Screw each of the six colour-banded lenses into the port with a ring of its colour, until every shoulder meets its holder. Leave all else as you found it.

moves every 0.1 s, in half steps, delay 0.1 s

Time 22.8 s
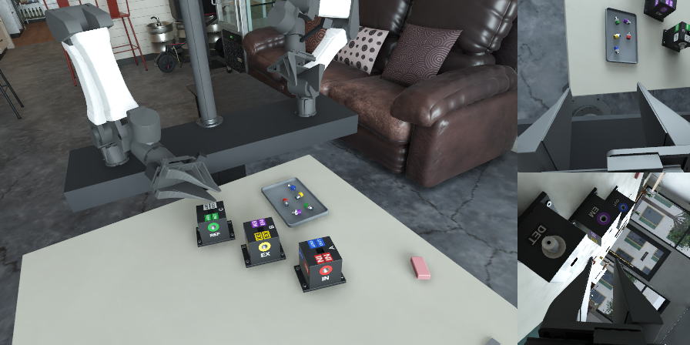C534 R470609392570532437549413510024 L524582465492577437422455455075

hold
hold
R518500498495492510500
R535502496490482525500
R552510497484472539500
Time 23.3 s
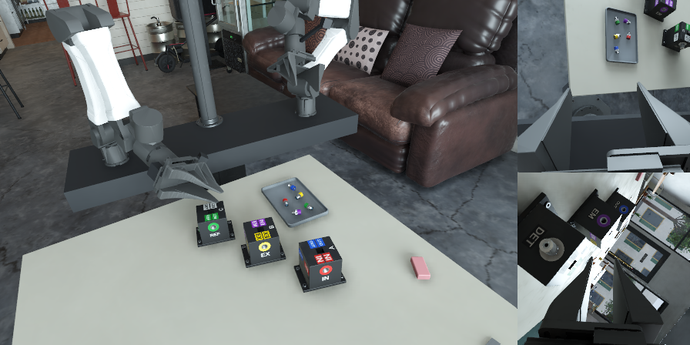C534 R473610392571536439555418516024 L524582465492577437422455456075

R561520500481464549500
R565522505478456552500
R563522510476452553500
R560520515474448554500
R558520520475444551500
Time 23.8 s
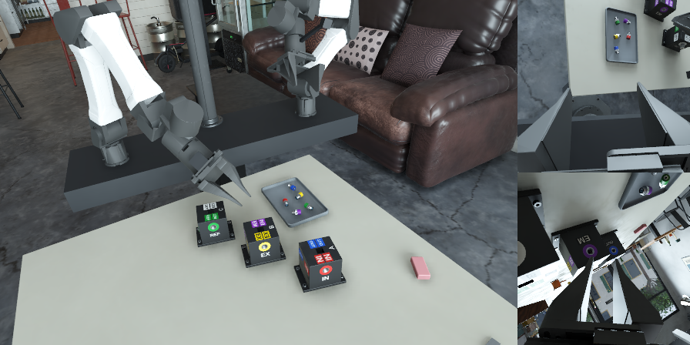C534 R486614393570555454571449548024 L524582465492577437422455455075

R552518522475442549500
R548514521476442547500
R548512523476438547500
R547510526477436544500
R544510529478434541500
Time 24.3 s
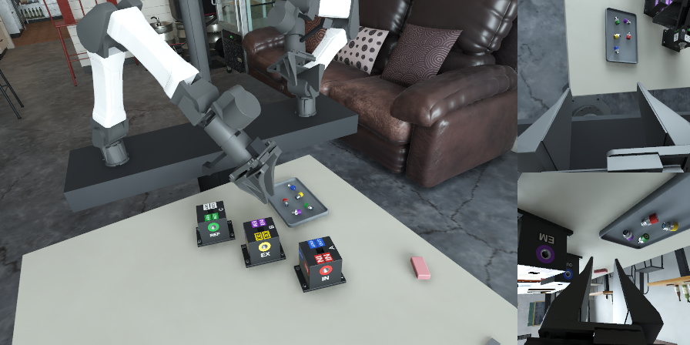C534 R500617398560576476544494590024 L524582465492577437422455456075

R542508530482434538500
R540510530483432536500
R537512532484432533500
R532516537486430532500
R532518542488428532500
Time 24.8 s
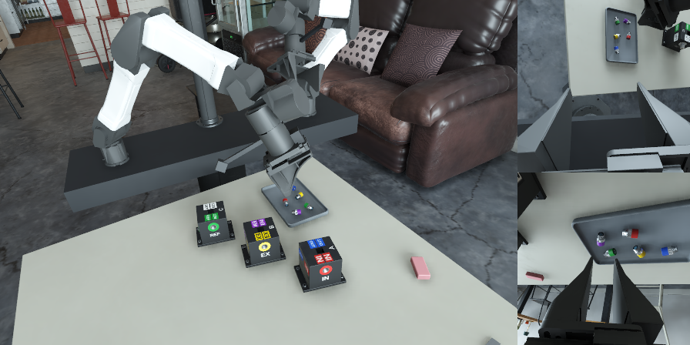C534 R509619404546588492492513599024 L524582465492577437422455455075

R528522545490426531500
R524524545491428529500
R517526543495436523500
R513526538498448518500
R509524526498466513500
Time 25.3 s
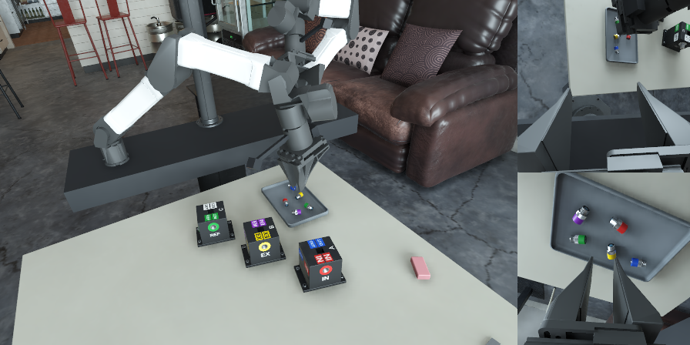C534 R515624415526597505436513576024 L524582465492577437422455455075

R506522517499478509500
R501516510
hold
hold
R501510502500500500500
R501516504
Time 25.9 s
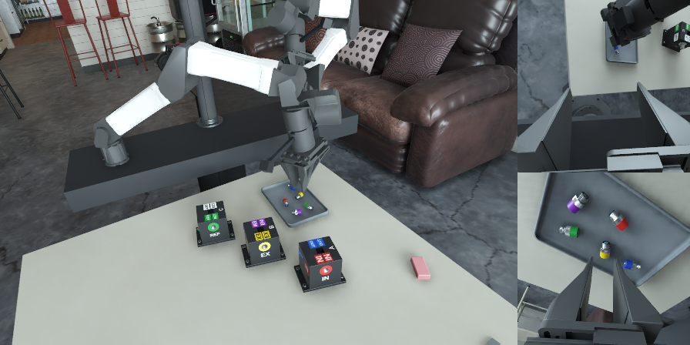C534 R516626417521598507426511567024 L524582465492577437422455455075

R499528504
R497532503
R499528503
R498520505
R501510502
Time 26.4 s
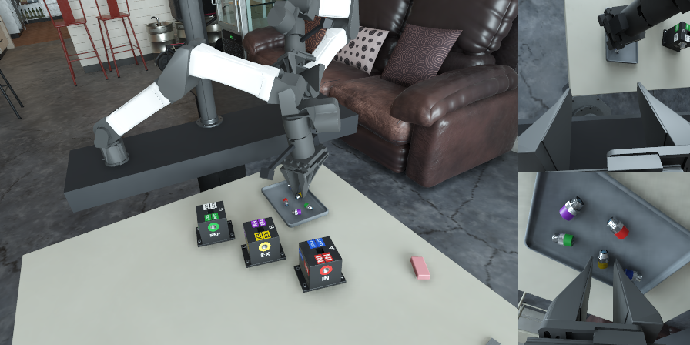C534 R516632417521598507426511567024 L524582465492577437422455455075

hold
hold
R501508502502500499476
hold
hold
hold
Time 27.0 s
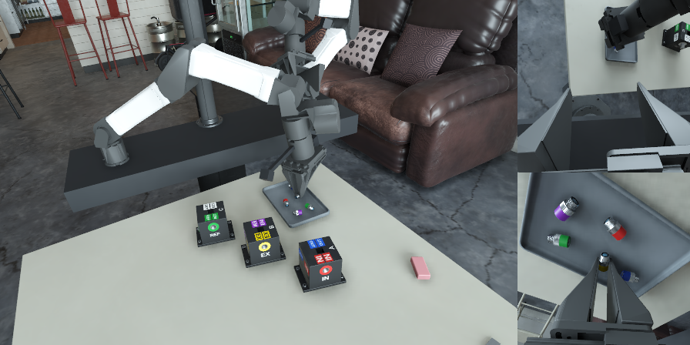C534 R516632417521597508427511567011 L524582465492577437422455455075

hold
hold
R499482490506512498500
R495456474511528494500
R494446458519548489500
R491448444524564485500
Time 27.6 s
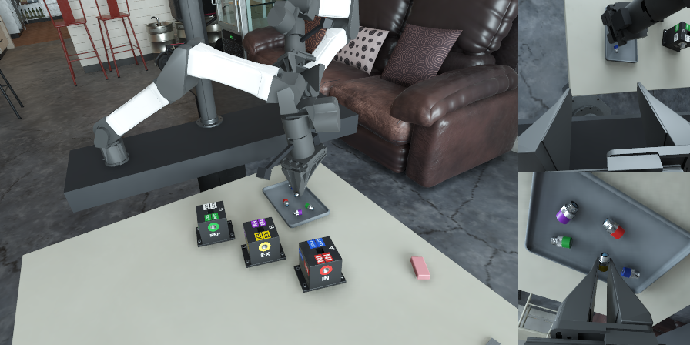C534 R515629415523597509433509573011 L524582465492577437422455455075

R490450434529572481500
R491450433531572481500
R490454434533570480500
R486462435536570481500
R484468436538570480500
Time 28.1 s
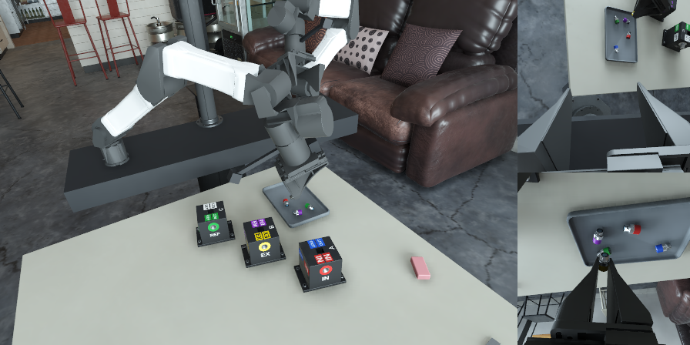C534 R512619400542590514485492599011 L524582465492577437422455455075

R483470434538568482500
R482474430540566482500
R479476427541564479500
R474478426543564479500
R474478426543562479500
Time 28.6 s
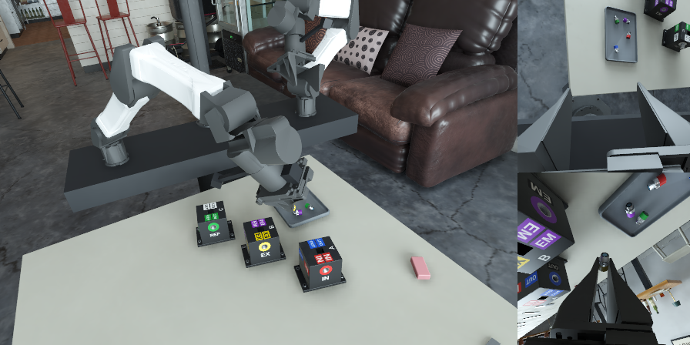C534 R508614382562577511537458583011 L524582465492577437422455456075

R471478423545558476500
R467482425546554475500
R459490425548552475500
R457502430545548478500
R467526454531532485500
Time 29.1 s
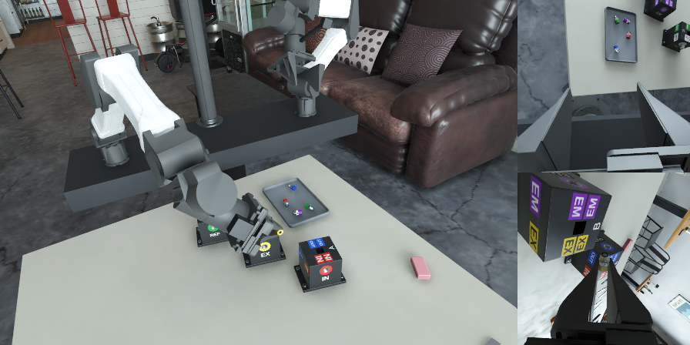C534 R498612362581559502556422528011 L524582465492577437422455455075

R485548482514514493500
R496556501
R500548513
R499528515
R497510516500500500500
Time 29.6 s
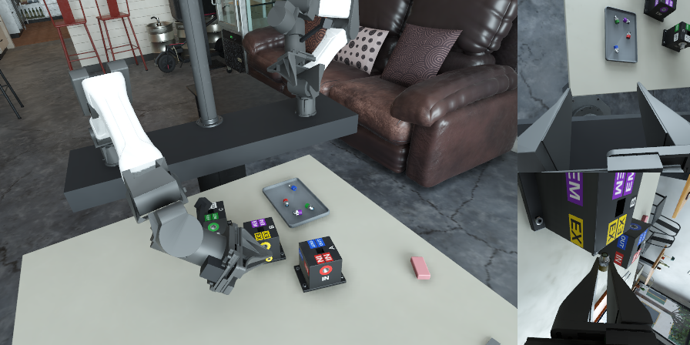C534 R496620358583555499555418515011 L524582465492577437422455456075

R498504513
hold
hold
hold
R505484502497500497500
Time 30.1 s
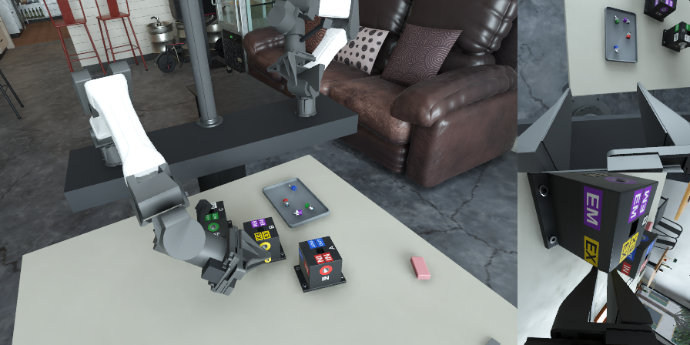C534 R495623360583556500555418514011 L524582465492577437422455455075

R505480507496498495500
R503484508
R501492508
R500496511
R500494513500500500500
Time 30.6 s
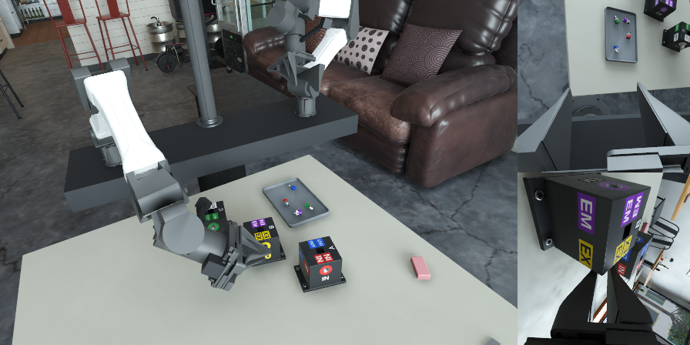C534 R495622362584554500554417515011 L524582465492577437422455456075

R501492510
hold
hold
hold
R499506498
R497510492
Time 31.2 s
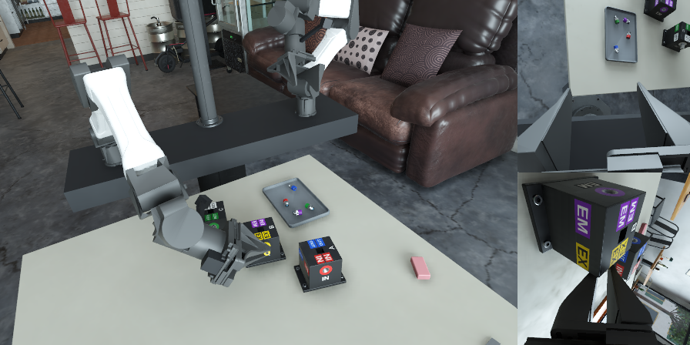C534 R494621362584554499554417515011 L524582465492577437422455455075

R501506497
R502498499499500498500
R502498506
R499500509502500499500
hold
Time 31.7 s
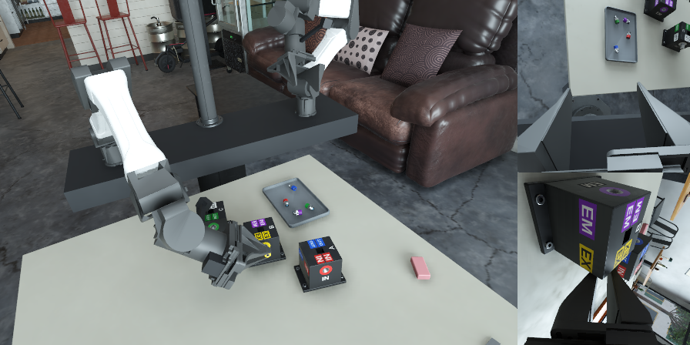C534 R495622363584554499554417515011 L524582465492577437422455455075

hold
R499494496
R497494492
R502490495
R502494499498500501500
R500498506500500500500
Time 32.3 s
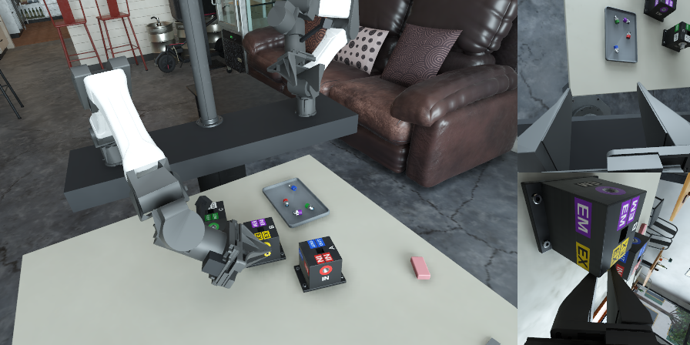C534 R495621362584554500553417516011 L524582465492577437422455455075

R496500508
R498498507
hold
R498496505
hold
R501498508501498504500
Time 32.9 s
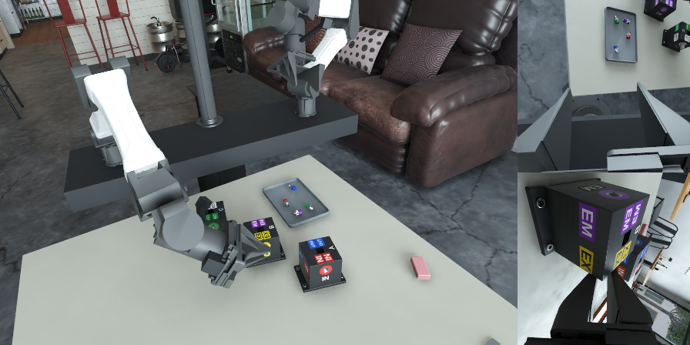C534 R495622363584554499553417516011 L524582465492577437422455455075

R500502511502498512500
R499506515503498520500
R498508520505496526500
R497508527505496528500
R497508527506496530500
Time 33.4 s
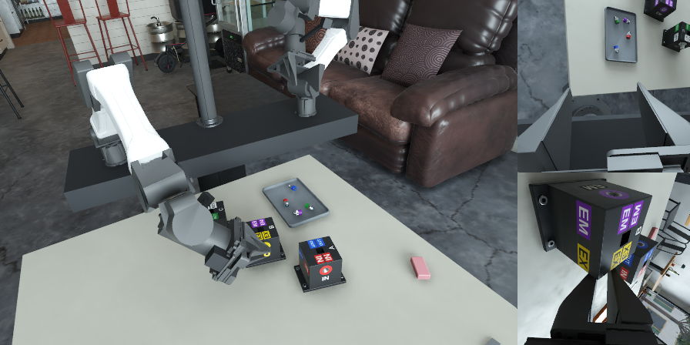C534 R495622363577564498563425518011 L524582465492577437422455455075

R497510529506496530500
R495508529505496528500
R495506529505496528500
R495506529508498529500
R495506529508498529500
